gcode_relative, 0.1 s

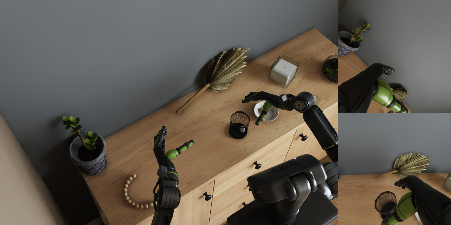R 489 -311 944, 16 67 -72, 98 -19 5, 96, tips 15 -12 123, 21 101 126, 4 106 125, -13 107 122, -28 105 102. L 440 81 1163, 37 -93 3, -91 -36 18, 96, tips 15 12 123, 21 -106 124, 4 -106 125, -13 -107 122, -28 -104 102. Camera -197 469 2373, 50 -28 -82, -53 -85 -3

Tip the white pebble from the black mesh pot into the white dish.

T1 G91 G1 X-2.0 Y-7.0 Z-5.0 A1.3 B0.6 C-3.1 S96.0
